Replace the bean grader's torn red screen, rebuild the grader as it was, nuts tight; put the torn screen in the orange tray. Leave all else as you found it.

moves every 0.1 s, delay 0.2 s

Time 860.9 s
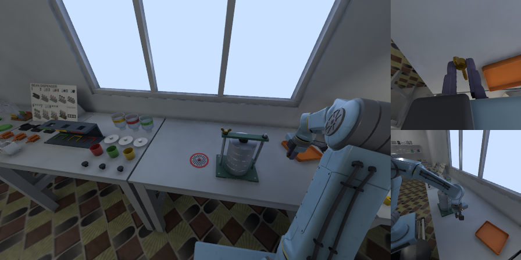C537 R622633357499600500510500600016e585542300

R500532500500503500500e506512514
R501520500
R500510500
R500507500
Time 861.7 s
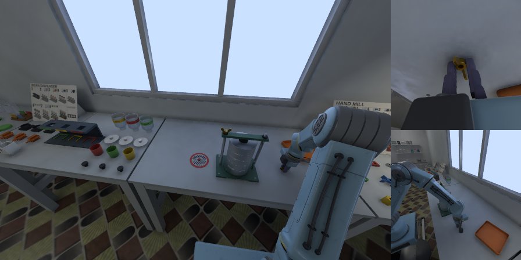C537 R623652357500600500515500599016e588547307

hold
hold
hold
R500500500500500500514
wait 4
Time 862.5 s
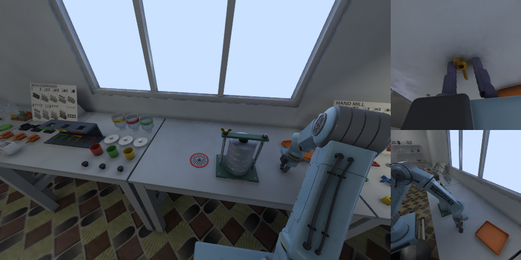C537 R623652357500600500515500599031e588547307

R500496499
R500490498
R500483498
R499477499
R499467500
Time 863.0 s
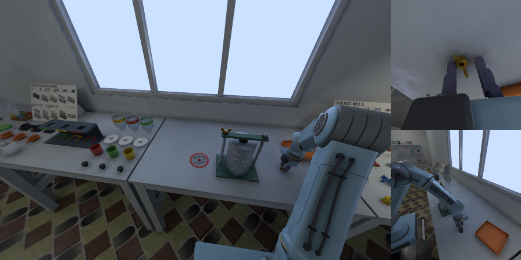C537 R623650356500600500515500599031e587545305

R498457500
R496451500
R493450500
R489449500500499500500
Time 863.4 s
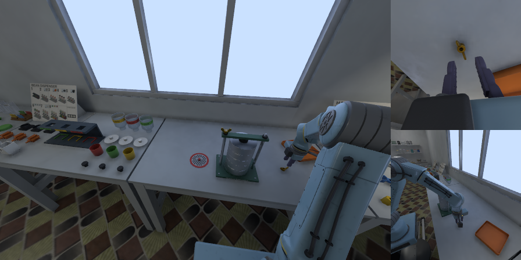C537 R622634356500600500515500599031e583539298

R485450500
R481452500
R478454500
R473458500
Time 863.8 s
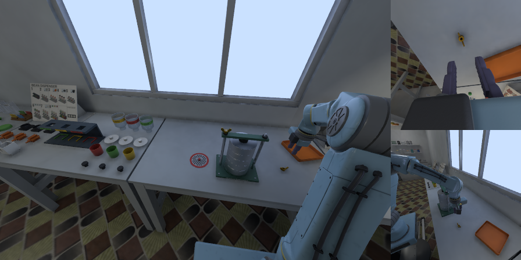C537 R617612356500600500515500599031e576534289

R468460500
R463464500
R460470500
R455478500
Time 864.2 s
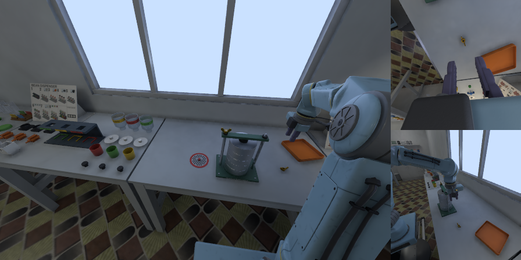C537 R605593356500600500515500599031e568530283

R453486499
R461500499
R473512500
R487519500
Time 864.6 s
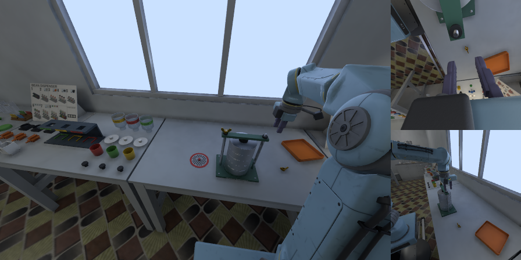C537 R586585356500600500515500599031e562528278

R496521500
R500519501
R501514503
R500507502
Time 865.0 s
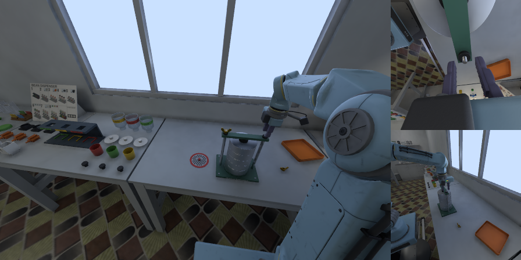C537 R580593356500600500515500599031e562528278

R500503501
R500500500
hold
hold
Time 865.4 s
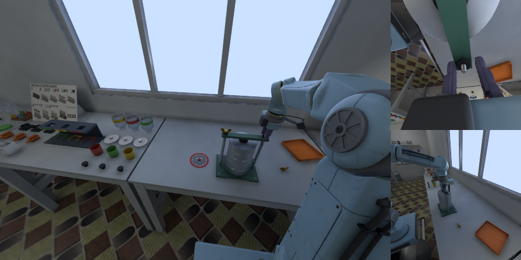C537 R580596357500600500515500599031e562528279

R500500501
R500500502500500500470
hold
hold
hold
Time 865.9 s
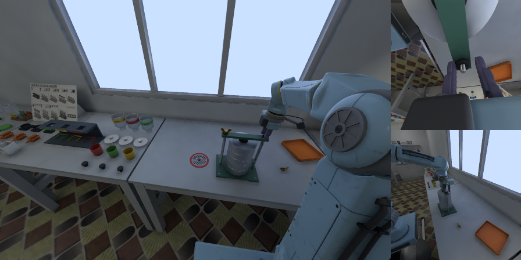C537 R580596357500600500515500599024e562528280

hold
R501495500
R501489500
R500483500
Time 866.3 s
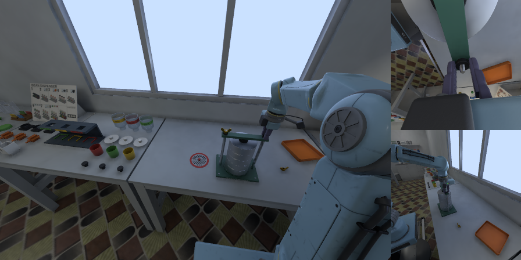C537 R580596357500600500515500599021e562528280

R501479500
R507478501
R516482503
R527495505
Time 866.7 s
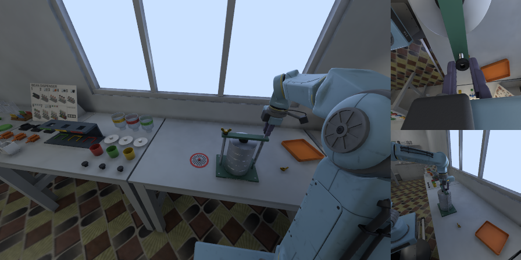C537 R581588357500600500515500599021e562528279

R535511507
R536528507
R532538506
R525544504
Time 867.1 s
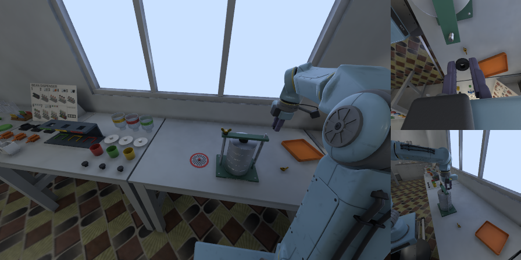C537 R593588360500600500515500599021e567530284

R520548503
R515549502
R512550502
R509551502
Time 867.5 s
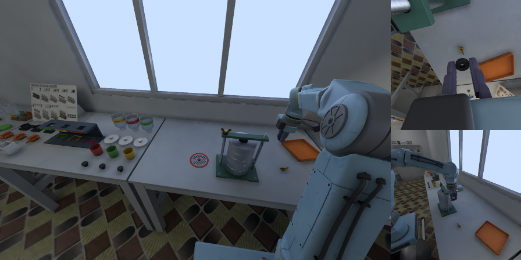C537 R604608361500600500515500599021e573534291

R507552501e508512521
R506552501
R503550501
R502546500
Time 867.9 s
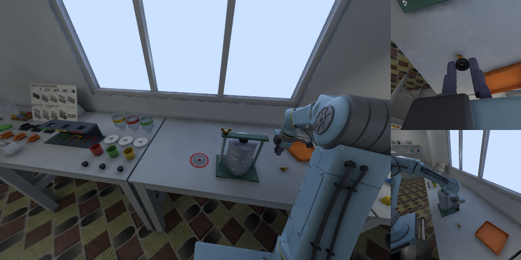C537 R608631362500600500515500599021e577539300

R501540500500501500500
R500529500
R500519500
R500509500
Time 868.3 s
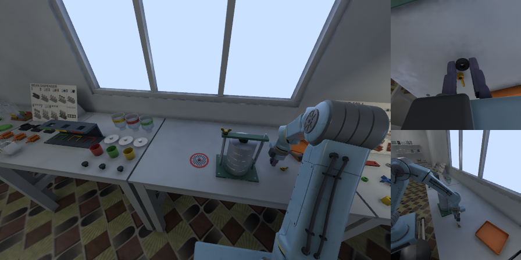C537 R608650362500600500515500599021e581545308

hold
hold
R500500500
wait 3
R500500500500500500510
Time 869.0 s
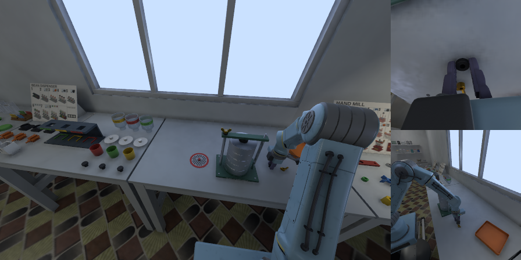C537 R608653362500600500515500599021e582546309

hold
hold
hold
R500499500
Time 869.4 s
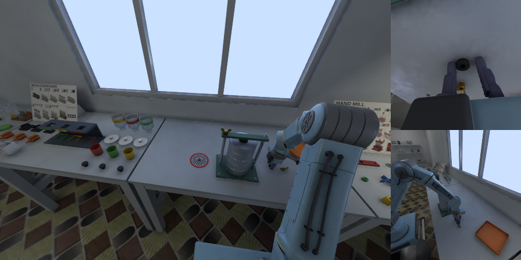C537 R608653362500600500515500599031e582546309

R500497498
R500493497
R500489498
R499483501500500500521
R496471504
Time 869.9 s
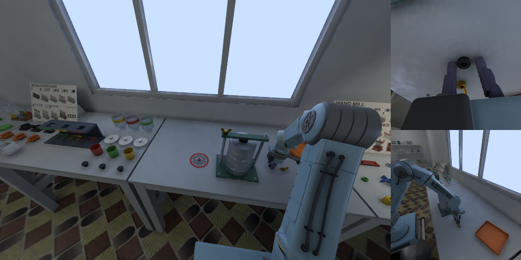C537 R608651361500600500515500599031e581545307

R491462509
R484457516
R478457521500499500500
R473458523
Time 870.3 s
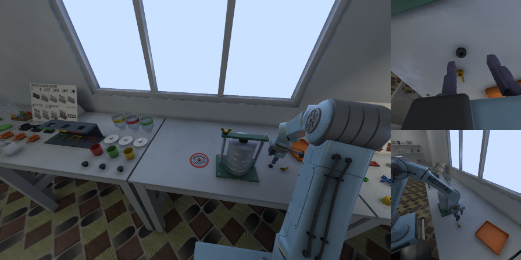C537 R606637364500600500515500599052e576540303

R470460522
R466461522
R465463519
R463465516
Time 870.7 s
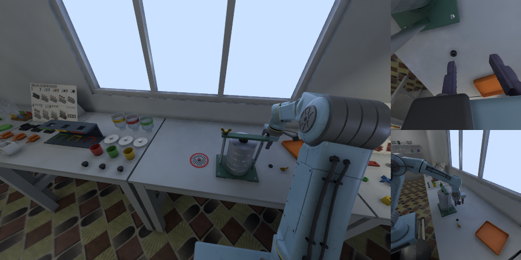C537 R594619374500600500515500599052e570538301

R461465511
R458465506
R458467500
R457469494
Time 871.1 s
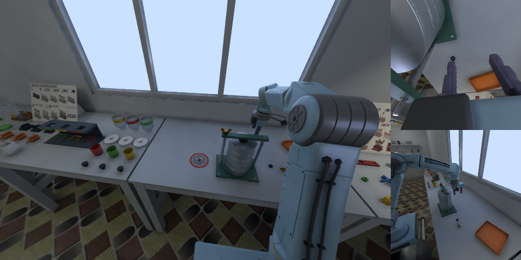C537 R577604380500600500515500599052e563537300

R456470488
R457474481
R458478476499499500500
R459482471
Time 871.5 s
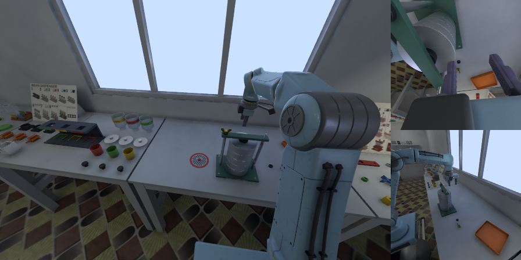C537 R558590377500600501515499599052e556533294

R465489471
R474499477
R484505485
R494505494
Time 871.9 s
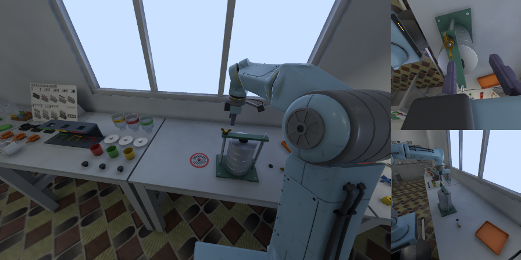C537 R542584365500600500514500599052e552529283

R499501498
hold
hold
R504505502
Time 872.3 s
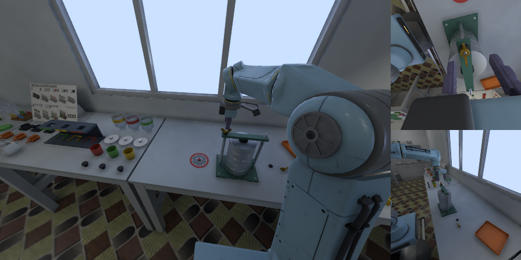C537 R539585362500600500514500599052e552528282

R507511503
R506513502
R504510502
R510506508
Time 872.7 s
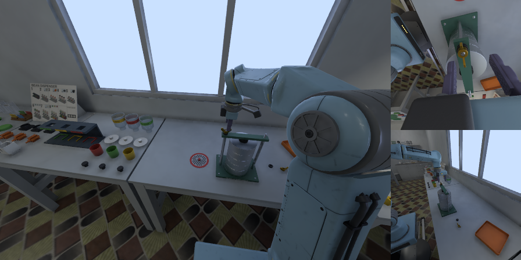C537 R541589363500600500514500599052e552529283

R516502516500499500500
R508500524
R494500527501499500500
R479501519500498500500
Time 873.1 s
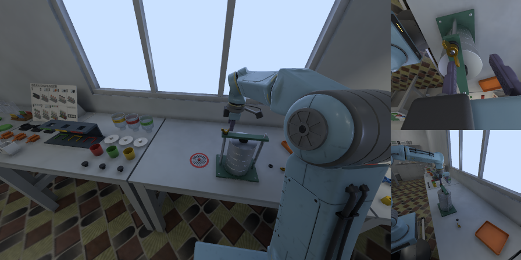C537 R545590369500600500513500599052e553531289

R471500505500498500500
R473499490
R481499477500499500500
R497499471500498500500
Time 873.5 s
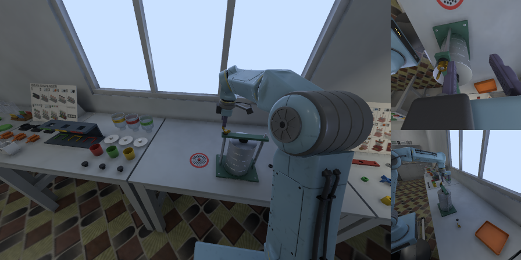C537 R535591372500600500511500599052e550532292

R511499473
R524499485500499500500
R529500499500499500500
R525501515500499500500
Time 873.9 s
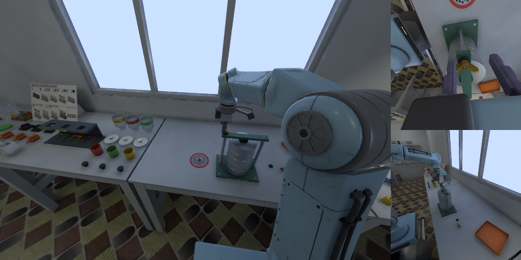C537 R538590362500600500509500600052e552529283

R515500525500499500500
R498500528500498500500
R485500525
R474500511500498500500
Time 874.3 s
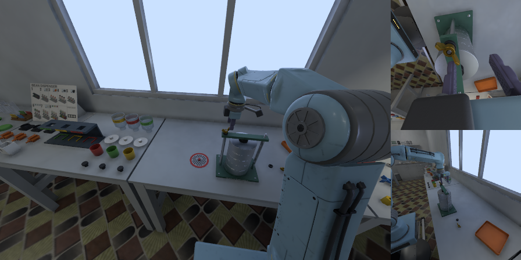C537 R545590371500600500507500600052e553531290

R471500497
R478499482500499500500
R489500473500499500500
R506499472500499500500
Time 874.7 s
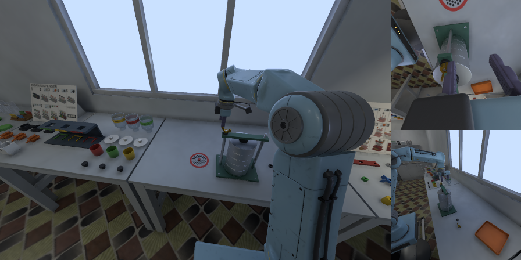C537 R534590369500600500504500600052e550532291

R519499479500499500500
R528500493500499500500
R528500508500498500500
R519500522
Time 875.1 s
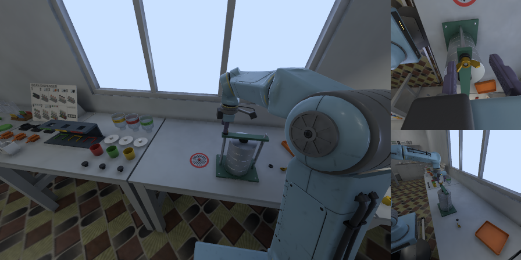C537 R540590362500600500503500600052e552529283

R505500528500499500500e497510526
R489500526500499500500
R477500518500498500500
R472500502
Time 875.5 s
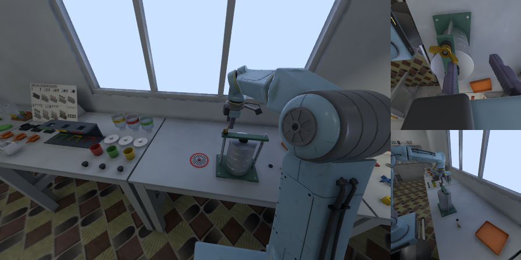C537 R543590372500600500501500600052e552532291

R474500488500499500500
R485499476500498500500
R499499471
R514499475500499500500
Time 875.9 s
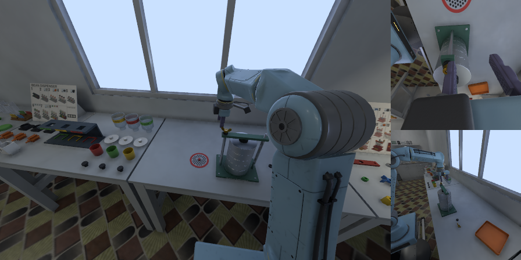C537 R534590369500600500498500600052e550531289

R525500486500499500500
R528500503500499500500
R524500517500499500500
R512500526500498500500
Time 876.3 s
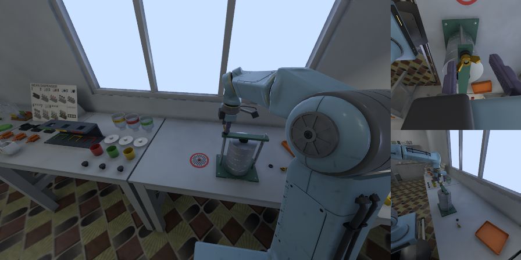C537 R542589363500600500496500600052e552529283

R497500528
R482500522500499500500
R472500510500499500500
R472500493500498500500
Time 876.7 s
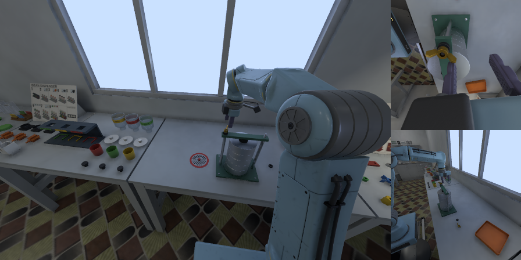C537 R542589373500600500494500600052e552532292

R478500480
R493499472500499500500
R508499472500499500500
R521499482500499500500
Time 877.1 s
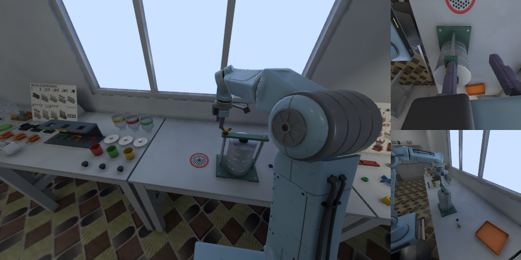C537 R534589367500600500492500600052e550530287

R528500495500498500500
R524500511
R513500520500499500500
R499502507
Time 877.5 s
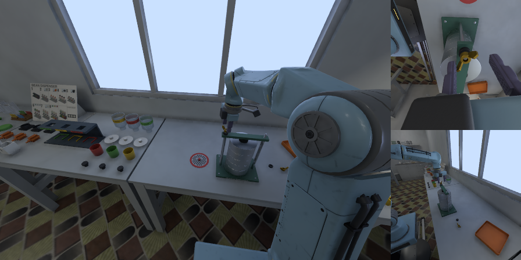C537 R543589364500600500490500599052e552529284

R489504489
R488505487
R493508497
R497506502
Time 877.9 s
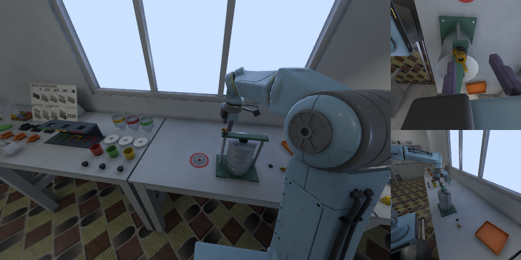C537 R541591363500600500489500599052e552529284

hold
hold
R500501500
hold
R500500502
